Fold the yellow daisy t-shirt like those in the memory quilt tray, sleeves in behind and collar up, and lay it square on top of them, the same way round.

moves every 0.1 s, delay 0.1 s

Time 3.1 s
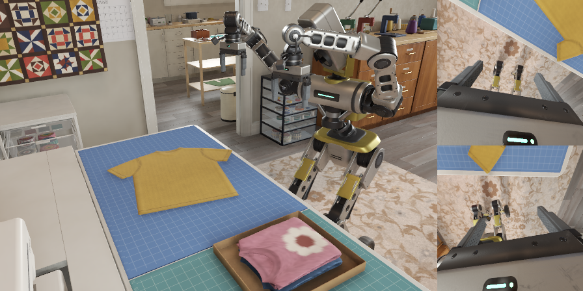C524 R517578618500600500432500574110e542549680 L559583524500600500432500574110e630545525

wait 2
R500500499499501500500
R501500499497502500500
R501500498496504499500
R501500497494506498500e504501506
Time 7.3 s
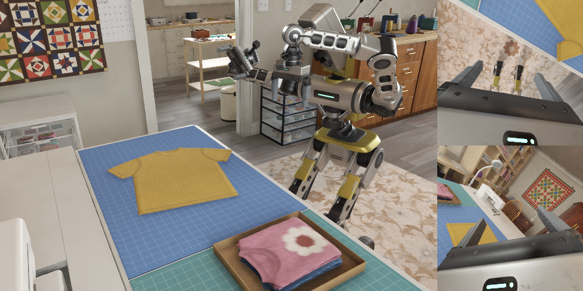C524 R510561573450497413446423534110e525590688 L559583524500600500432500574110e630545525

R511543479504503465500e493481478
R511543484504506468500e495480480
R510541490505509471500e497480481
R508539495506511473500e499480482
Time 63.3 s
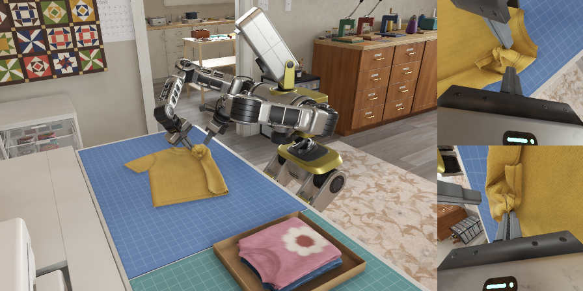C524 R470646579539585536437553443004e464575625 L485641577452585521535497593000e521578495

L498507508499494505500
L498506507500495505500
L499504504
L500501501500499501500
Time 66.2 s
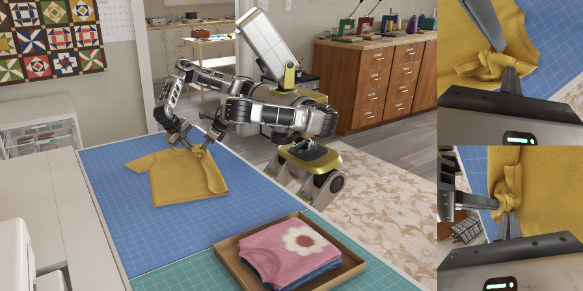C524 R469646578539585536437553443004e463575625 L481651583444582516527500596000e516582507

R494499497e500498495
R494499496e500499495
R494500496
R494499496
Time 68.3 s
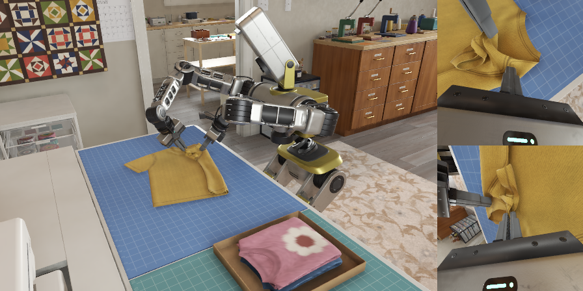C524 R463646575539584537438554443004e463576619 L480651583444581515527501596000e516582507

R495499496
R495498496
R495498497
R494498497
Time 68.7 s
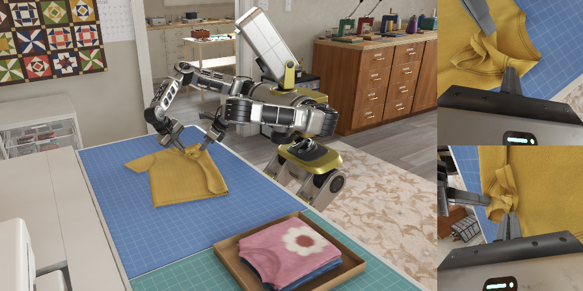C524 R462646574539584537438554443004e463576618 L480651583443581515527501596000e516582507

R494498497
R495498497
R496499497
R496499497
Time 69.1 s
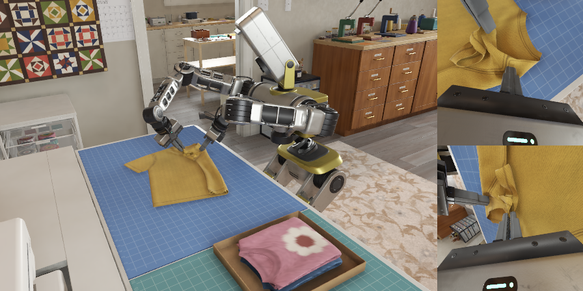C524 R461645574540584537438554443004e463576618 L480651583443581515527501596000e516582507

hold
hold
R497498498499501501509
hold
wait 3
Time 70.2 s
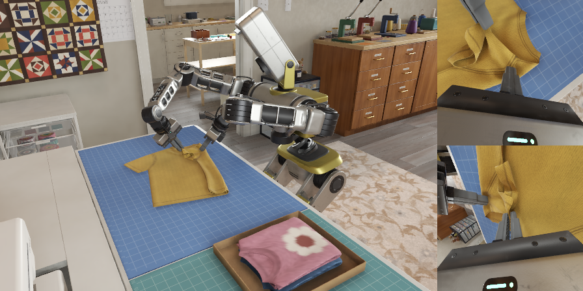C524 R460645573539585536437553443005e463576617 L480651583444581515527501596000e516582507

hold
hold
hold
R500500500500500500509
hold
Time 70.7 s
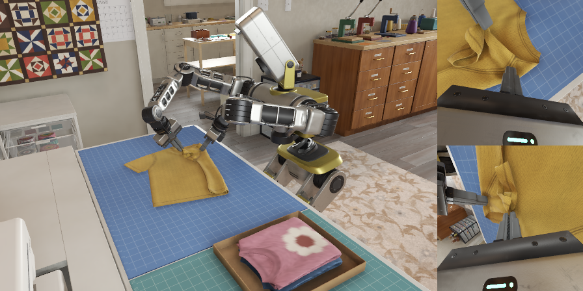C524 R460645573539585536437553443002e463577617 L480651583444581515527501596000e516582507

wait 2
R499500500
R498500499
R497501499
R496501498
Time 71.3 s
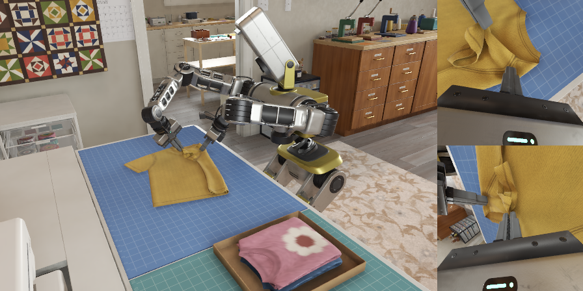C524 R460645573539585536437553443003e463577617 L480651583444581515527501596000e516582507

R495501497
R494501497
R494501497
R494501496
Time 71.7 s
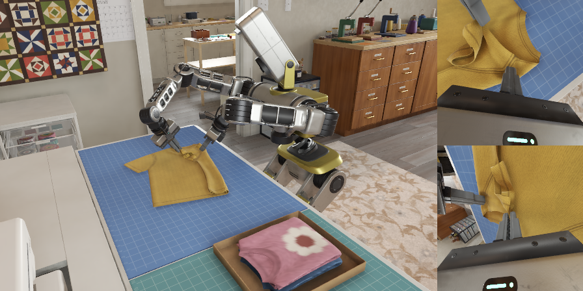C524 R458646572539584536437554443003e462578616 L480651583444581515527501596000e516582507

R493501496e501499494
R493501497500500500509
R494500497
R495500497
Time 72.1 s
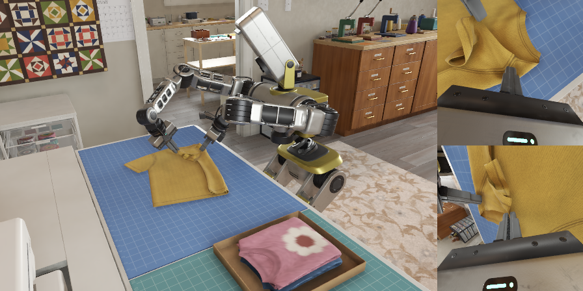C524 R455646571540584536437554443003e462578613 L480651583444581515527501596000e516582507

hold
R497501499
hold
hold
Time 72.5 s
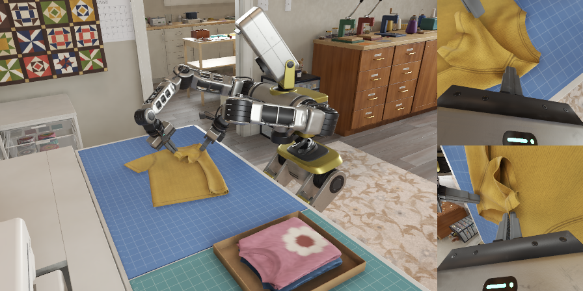C524 R454646570540584536438554443004e462579612 L480651583444581515527501596000e516582507

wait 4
R500501500499500501490
R500503500
R501504500
R501505501
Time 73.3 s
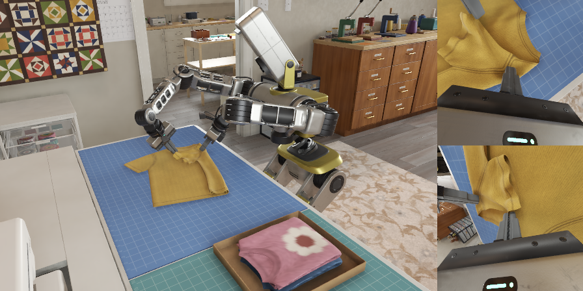C524 R454647570539585536437553443002e462579612 L480651583444581515527501596000e516582507

R501504501
R501503501500500500510
R501501501
R502499502500500500508
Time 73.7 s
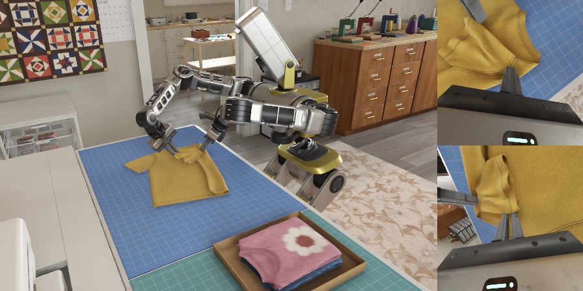C524 R454648570539585536437553443012e462579613 L480651583444581515527501596000e516582507

R503498503
R503498503500500500506 L502504501
R502498503 L503498500
R502498502 L503491500
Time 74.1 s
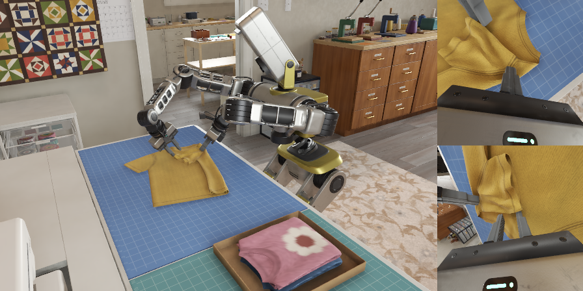C524 R456648571539585536437553443026e462579614 L480651583444581515527500596000e516582507

R500496500 L502486499
R498494498 L502484499
R496491496 L502484499e504488498
R495489495500500499503 L502485499
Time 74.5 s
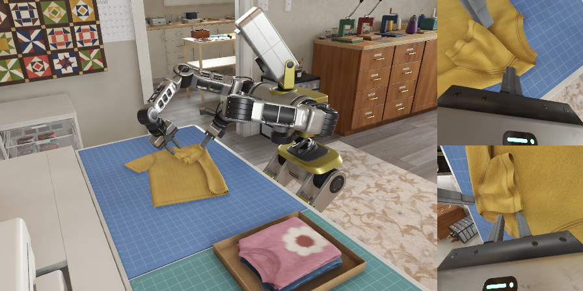C524 R456646571539585536437553443026e462578615 L482646583445582516527500596000e517580505

R495487494 L502487497499502499500
R494488494500500500500e503494492 L502490495498504498500
R495490495 L501491493498505498500
R496493497 L501491491497506497500
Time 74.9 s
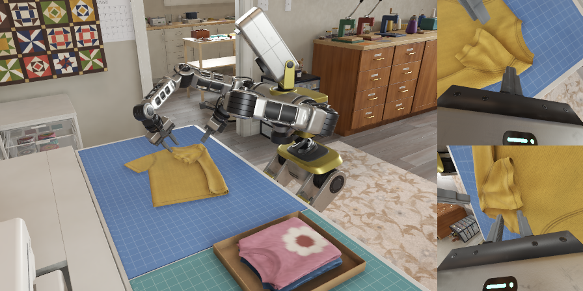C524 R453641569539585536437553443029e463576612 L482640581446583516530501595000e519576503

R495496498499500501500 L501491488497507497500
R493497497499500502500 L500490485497507497500
R491496496498500502500 L500491481497508496500
R490496496497499502503 L499491478497508496500
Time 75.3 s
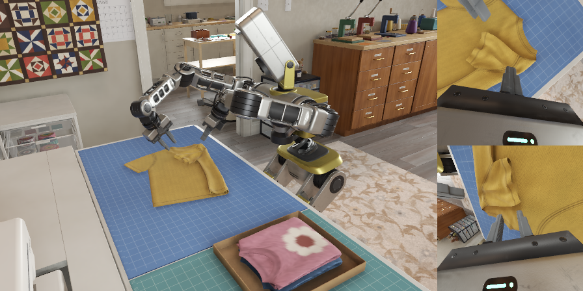C524 R451638568538586535436552443029e463576610 L483636576452586517540504592000e522574497

R488496496497499503500 L498491474496508496500
R487496496497500504500 L497492471496509496500
R487497495497500504500 L496493467496509496500
R486497495497499503500 L495493464496509495535e515501476
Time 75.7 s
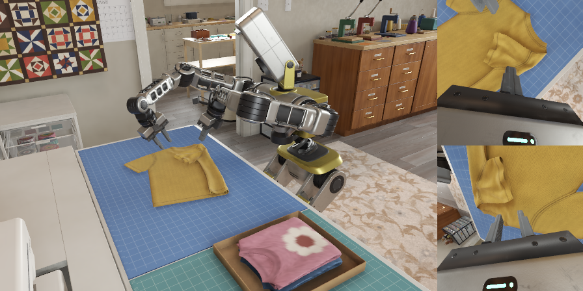C524 R445636566534589531435546440032e464575610 L482632565459589518552506585000e526574487

R486497495496499503500 L494494461496510495500e516502477
R485497495496500504500 L492495459495510496500
R484498494496500504500 L492497457495510495500
R485499494496499504500 L491498456495510495500
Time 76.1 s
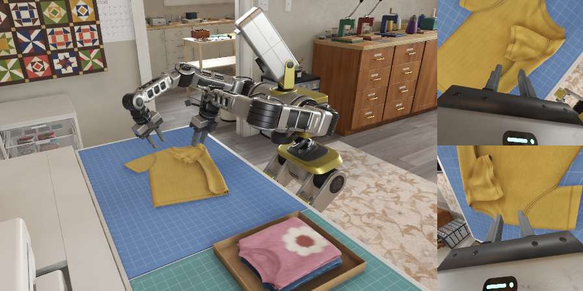C524 R439635564529592526433539437032e464576608 L478629548468593518564507576035e533575476

R485499494496499504500e501499495 L489500455495511495500
R484499494496499505500e501498495 L488501455495511495500
R484500495496500505500e500500496 L487502456496510496500
R485501495496500504500 L486503457496510496500
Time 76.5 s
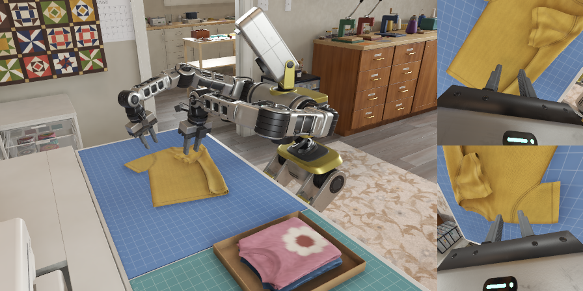C524 R432634561522595521431531434032e464576606 L473629528478596515577507564035e537579470

R485502495496499504500 L486504458495510495500
R484502494496499504500 L486505460495509496500
R485503495496500504500 L485507464495509496500
R486504495496500504503 L484507467495509496500
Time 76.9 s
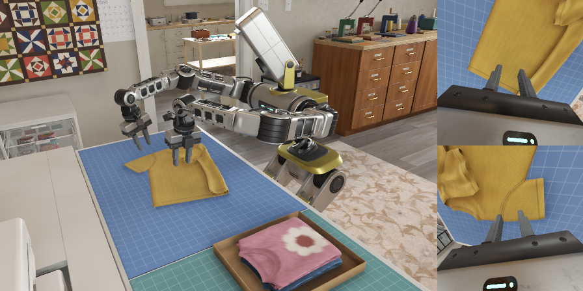C524 R425635559516597516430523432032e464577604 L466630509487598512586505552035e537582469

R487504496496499504500 L484508471496509496500e487502512
R488504495496499504500 L484508473496509497500
R488504496497500503500 L485508476496508497500
R488504496497500503500 L485509480496507497500
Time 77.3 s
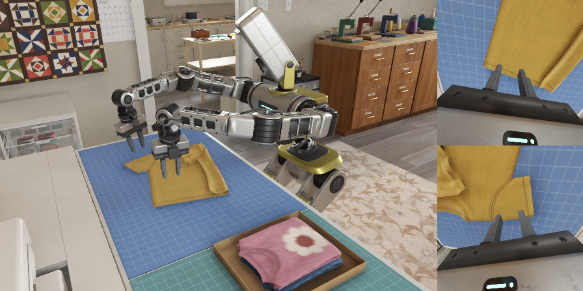C524 R419636557510599510430514430035e463579604 L459634496494600507592503539035e532584474

R490505496497499503500 L486509484497507497500
R491504497497499503500 L487508487497506497500
R492504497498500503500 L488508489497505498500
R493504498498500502500 L490507492497505499500
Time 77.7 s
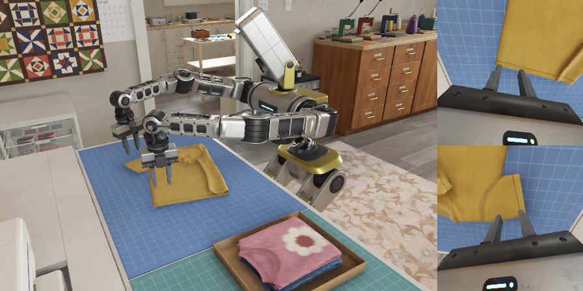C524 R414638556506600506430508429035e463581603 L453637488500600503596499529035e525588483

R496502498 L494504495
hold
L499500500500500500500
hold
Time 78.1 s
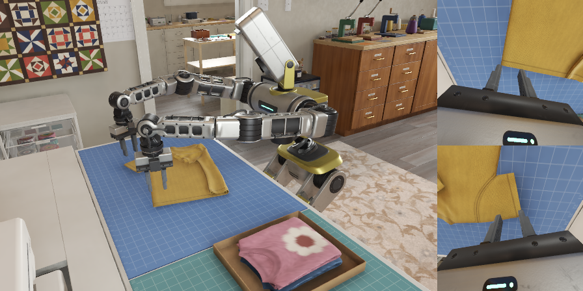C524 R412639555504600504430506429035e463582602 L450639486501600501597499524035e521589488

hold
R500501500 L500501499
R500503500 L500503499
R500505500500500501500 L500505500
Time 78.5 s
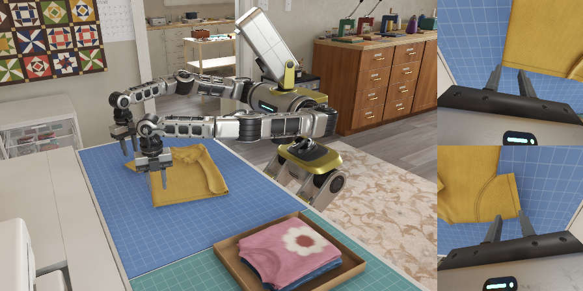C524 R412639555504600504430506429035e463582602 L450640486501600501597499524035e521589489

R499507500499500501500 L500507500
R499508500 L501508500
R500510500499499500500e500500502 L501510500
R500511500499499501500 L500511500
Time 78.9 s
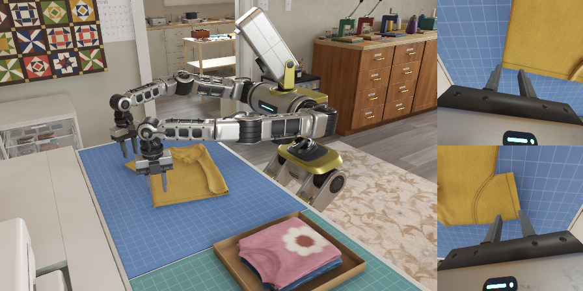C524 R412642555503600503430504429035e462583603 L450643486501600501597499524035e521591488

R499511500 L500511500500500501500
R498512500499500501500 L500511500
R499512500 L500511500
R499511500499500501500 L500511500
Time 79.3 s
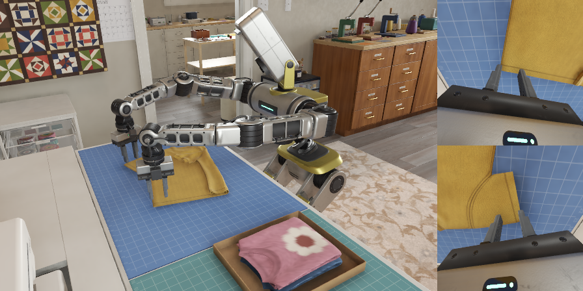C524 R412647555502600502430503429035e462584604 L450647486500600501597499524035e522593486

R499509500 L500510500
R499508500499499501500 L501509499499500500500
R500508500 L500508500
R500506500 L500505500500500501500
